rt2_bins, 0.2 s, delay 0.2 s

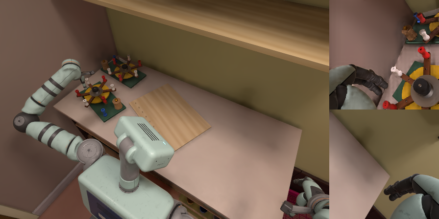R 325 -456 332, 0 0 -100, 100 0 0, 81, tips 13 -10 103, 18 89 104, 3 90 105. L 400 567 212, 0 0 -100, -49 -87 0, 66, tips 13 0 105, 21 -79 105, 5 -79 105. Base. Camera 25 -220 919, 51 35 -79, 53 -84 -3

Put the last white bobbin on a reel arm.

0 128 128 128 128 128 128 0 128 128 128 128 128 128 128 128 128 129 128 129 128 128 127 46 128 128 128 128 128 128 128 128 128 128 128 128
